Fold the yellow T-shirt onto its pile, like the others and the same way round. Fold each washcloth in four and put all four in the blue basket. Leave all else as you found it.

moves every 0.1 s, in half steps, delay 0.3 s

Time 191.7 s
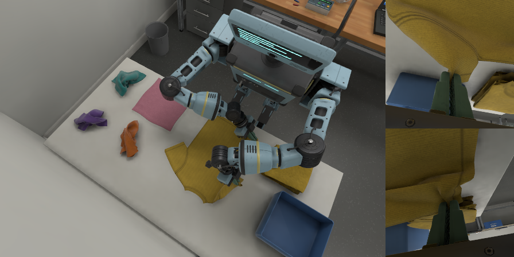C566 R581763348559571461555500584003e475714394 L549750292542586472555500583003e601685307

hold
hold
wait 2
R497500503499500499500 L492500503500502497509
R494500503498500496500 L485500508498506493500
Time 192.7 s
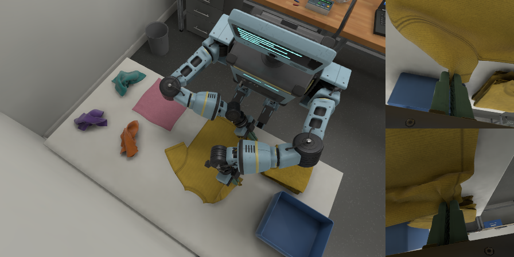C566 R580763348561569461555500584003e474715395 L547750293544585470557499582004e599686308

R494502503 L485504510496508493500
R499502501499500499500 Le496518499
L501500499e505526491
R496500502499500499500 L493504504498504496500e489516506
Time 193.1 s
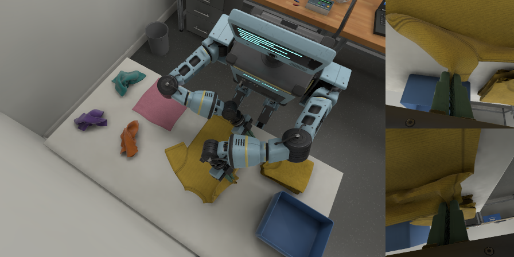C566 R578763349563566459555500583003e472718399 L542750296547580463564497576003e592687313

R490502505498502496500 L481506512495510490500e468498525
R489506509496502493500 L472508518494516486500e457492537
R489504509494500492500 L471508517492518488500e460496537
R488506508494500492500 L472514515490518493500e469500531
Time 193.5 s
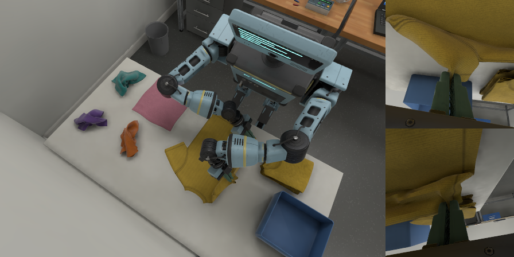C566 R578764349563565458555500583003e471718400 L541751296548579461566497575003e591691313

R490508507494500492500 L474520517488518495500
R490510507494500492500 L477522516488516495500
R489510509494500492500 L477526516487516496500
R490510507496500493500 L481528515489516498500
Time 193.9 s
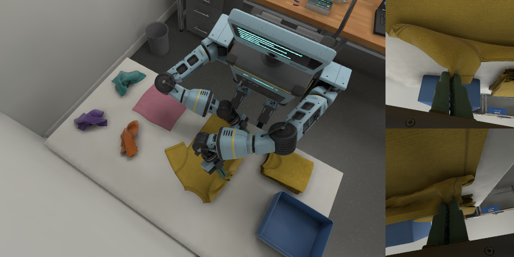C566 R575765351567559455556500583003e468722406 L535754300548572449575496566003e582690321

R493510507496500493500 L485526513491514497500
R493510504497500494500 L488524510491512497500e490526510
R493508504498500496500 L488522510491510497500e492532509
R496506502498500496500 L490514507496508499500
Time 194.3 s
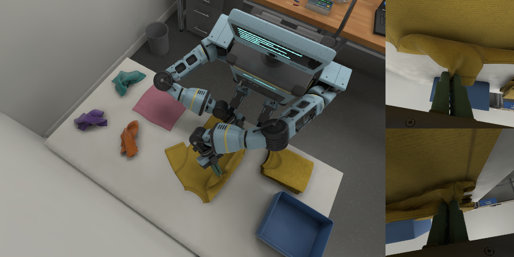C566 R573767353570553453556500583003e466727413 L530759304544565438582499557003e577694326

L496506502499504499500
hold
R500500500
hold
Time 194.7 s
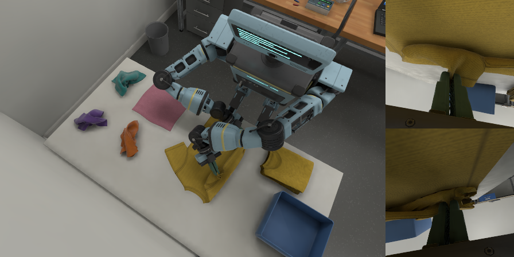C566 R572769354572550452556500583003e465729417 L528763305540562433586500551003e575699328

hold
Le507514493
Le510524490
R499500501 L499504501
R495502506 L495508506e496520504
R492504509499500501512 L492512509500500500516e490518510
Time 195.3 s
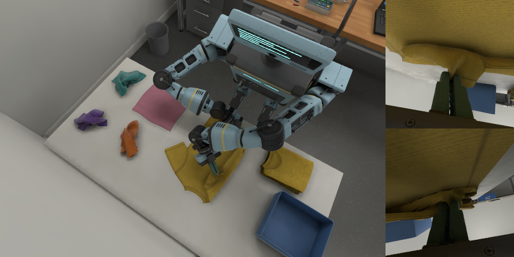C566 R572769354572550452556500583003e465729417 L528763305541562433586500551003e576700328

R493502510 L490514507
R498502511 L493510504
L497506503e501516501
Le507524496
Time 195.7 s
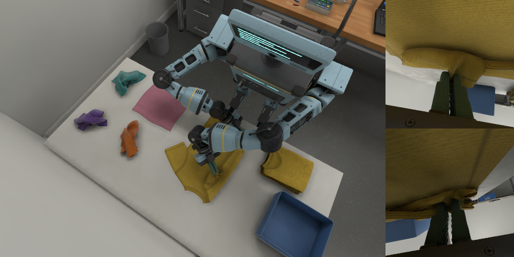C566 R571769354572550451556500583014e464729418 L527765306541562433586500552009e575704328

R500500500500498500515 L500502500500500500520
R499500504 L497502500e501514501
R497500509500500500500 L493502504
R499500510 L493502504
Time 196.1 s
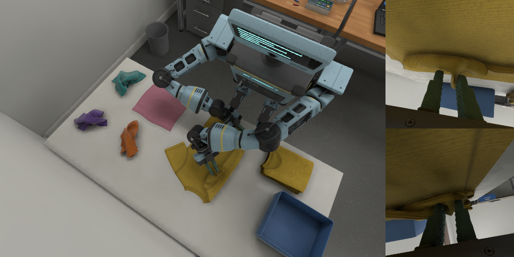C566 R570769356572550451556500583015e464729420 L526766307541562433586500551019e575708329

R497498509 L494500503e499510504
R492498509 L492498506e496514507
R488496510501500501500 L489496509e492510512
R485488510504500507500 L489488509504496504500
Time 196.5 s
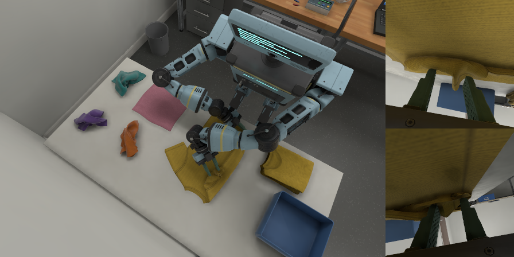C566 R570769357572550452556500583030e463729421 L525766308541562433586500552039e575710330

R485480510509500511500e488452486 L495482509512494511500
R481474512510500515500e488438481 L497476506517490514500e512474481
R478470515513500521500 L499472507520488516500e513464477
R474468517515500522500 L497468509523486519500e517460472
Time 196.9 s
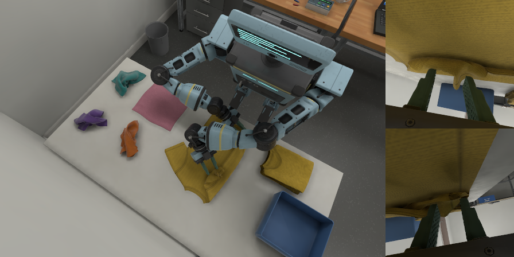C566 R568768360571552452556500583030e462726422 L523765309541563434585500553039e574712332

R474466519516500523500 L496464510525486518500e518458475
R475466518516500523500 L496466510525488518500e518460475
R477466516515500522500 L496468510523488516500e520462478
R479472513513500518500 L499472507519490515500e519464480
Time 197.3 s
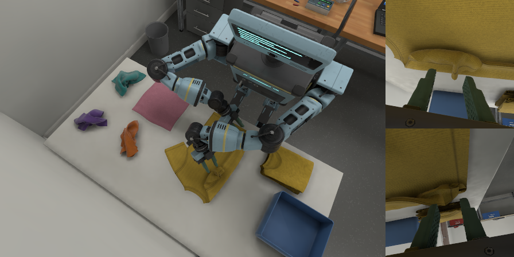C566 R563761363562566458556500583030e459711418 L522759311537577448580502560039e577704326

R482478511510498515500 L497478506515492511500e515470487
R490488505506498508500 L499488504509494505500e508482494
hold
hold
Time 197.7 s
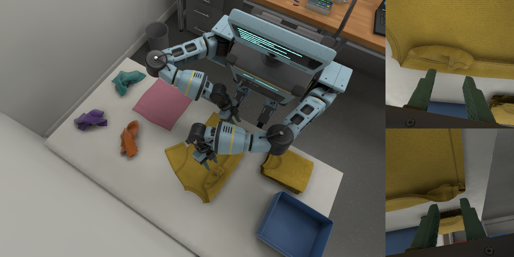C566 R557755367550579466556500583030e460695415 L522752313530589465575501566039e581696322

R500500500
hold
hold
R503500500500496503500 L501500499500494503500
R506500500499490507500 L503500497500488506500
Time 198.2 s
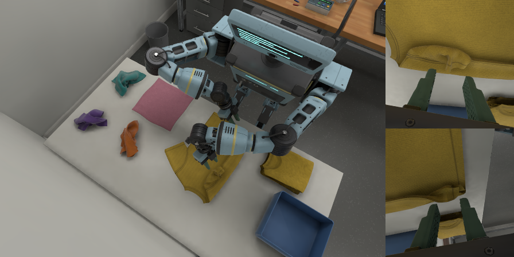C566 R556753367548582468555500583030e460692415 L522751314529591469573500568039e582694321

R508500497497486509500 L504502496500484506500
R508502494497486509500 L503502497499482507500
R508502494496484510500 L503500497500480508500
R510500495498482511500 L504500496500478508500
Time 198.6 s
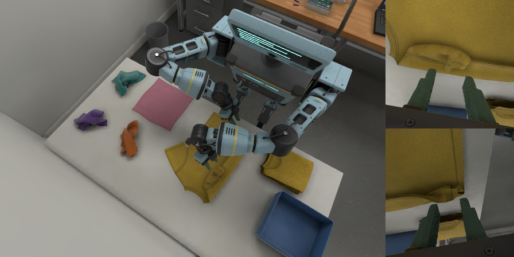C566 R557753367546583470551502586030e461691413 L522751313529591471569502573039e582694320

R511500494498482511500 L505502494500476508500
R511502494496480513500 L507502496500474508497
R511502494498478514500e524474468 L505500494499474510500e505502491
R511502494498478514500 L505500494499472510500e514502488
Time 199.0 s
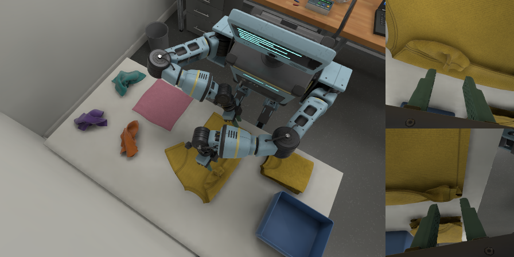C566 R559753366543586474539508592030e464688407 L523751312527593475556506583039e584695319

R512502492496476516500 L505502494500472511500e516502485
R514502494496476516500 L507504496500470511500e518504484
R512498492496476516500 L505498494499468513500
R512502492496474516500 L505502494499468513500
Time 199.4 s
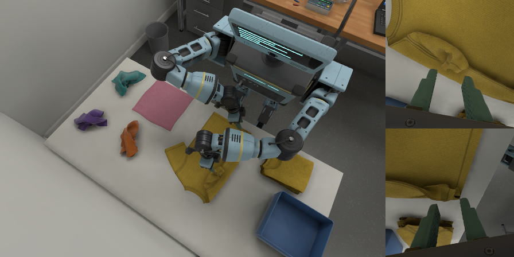C566 R561754365538590479523513597030e469683401 L524751311525595481537509592036e587695316

R511502491496474516500 L507502493499468513500
R511502491496474516500e533476473 L507502493500468511500
R512500492495474517500 L507502493500468511500
R511500494495472517500 L508502494500466511500
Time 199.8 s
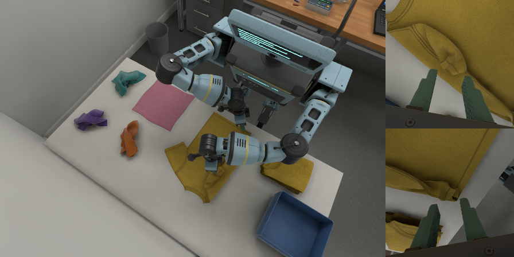C566 R564754363530594483502517598030e476679394 L525751310520597485513512598036e591696313

R511502494499472516500 L508504494500466511500
R511504494502470513500 L507504496502466510500
R511506494502470510500 L508506494502466507500
R513506495502470510500 L508508494502466507500
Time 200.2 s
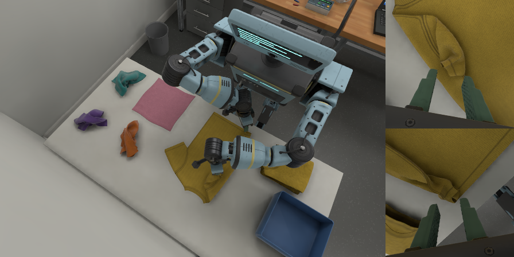C566 R567754362521597485479519596030e483675388 L527752308514598490486512598036e596698309

R513508495503472511500 L507510496502468507500e521504489
R511510494503472511500 L508512494502468507500e518502489
R510510495502472510500 L508512494502470507500
R508510497503474508500 L507512496503472506500
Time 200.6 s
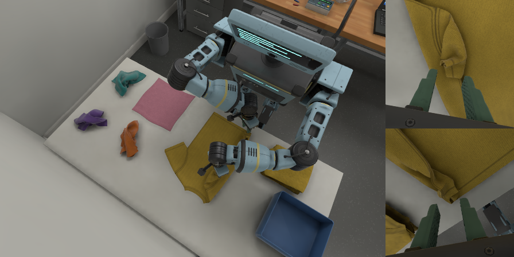C566 R569755361516598492456515589030e489675383 L529753307510599494461509591036e600700307

R507510496503476508500 L507512496502472504500
R507510496500476508500 L507512496500474506500
R507510496500478508500 L507512496500476506500
R507510496502480507500e525498488 L506512497502476504500
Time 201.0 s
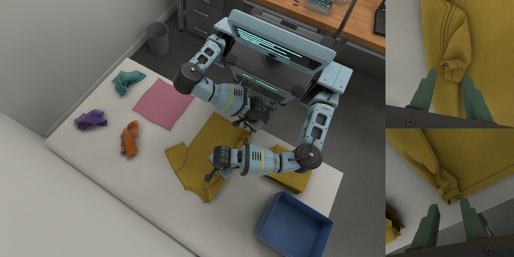C566 R572758360510599497438509578030e495676379 L530756306506600498441505580036e604701305

R506510497502480507500 L506512497502478504500
R506510497502482507500 L504510496502480504500
R506510497500484506500 L504510496502482504500
R503506497502488504500 L503508497500486503500
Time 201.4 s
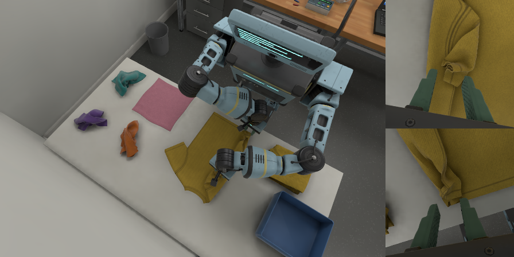C566 R573760359504600499425504566030e500677376 L532758305503600499426503568036e607703303

R501504499500492503500 L503504500500492503500
hold
R501500501500500500500 L500500500
hold
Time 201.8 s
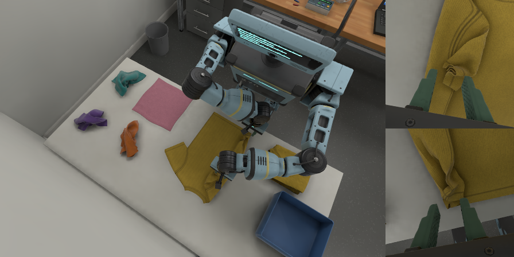C566 R574762358500600500419500558030e504677374 L532760304500600500419500558036e609705302

L500502500500500500497
R500504497 L501508496
R503508494500500500497 L504512490500500500497
R504514493 L505518488
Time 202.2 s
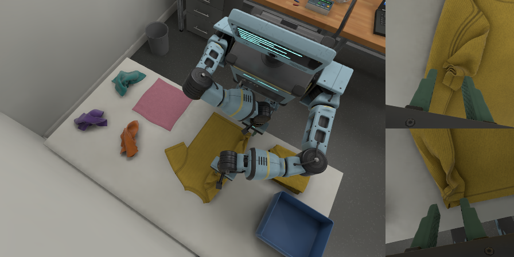C566 R574762358500600500418500557030e504677374 L533760304499600500418499558036e610705302

R503518494 L505522488500500497496
R501520496 L503526491
R500522497 L501526496
R501522499501500499500 L501526499
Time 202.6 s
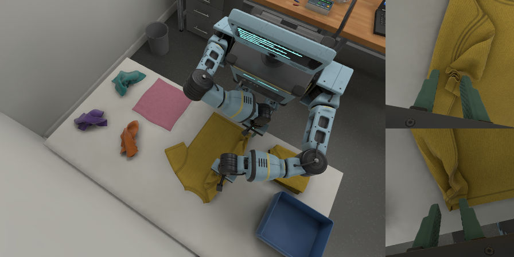C566 R575764357500600500418500557027e505679373 L533764303500600500418500558026e611707302

R501522499 L501526499
R500522500 L500522500
R500518500 L500518500
R500510500 L500510500
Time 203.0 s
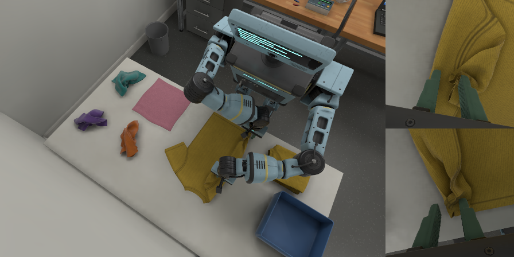C566 R575769356500600501418500557027e505682372 L534769301501600500418500558026e610710302

hold
hold
hold
hold
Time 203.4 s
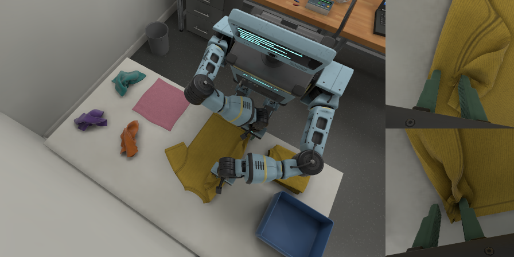C566 R575772356500600500418500557027e506684372 L534772302500600500418500558026e610712303

hold
hold
R500500500500500500488 L500504500500498500490
L500504500500498500490
L501504499500500500497
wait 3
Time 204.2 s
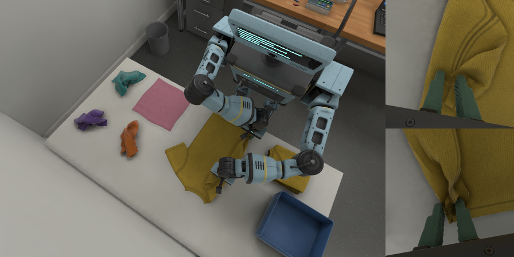C566 R575772356500600500418500558015e506684372 L534772302500600500418500557016e610712303

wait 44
R499500499500500500492 L501504499499500499493
R499500499500500500492 L501504499499500499493
R500500500500500500494 L501504499499500499495
L501504499500500500495
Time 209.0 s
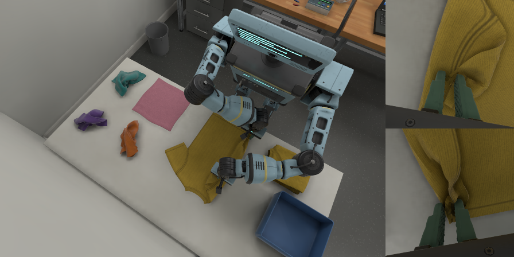C566 R575772356500600500418500557015e506684372 L534772302500600500418500557014e611712303

hold
hold
R500500500500500500490
hold
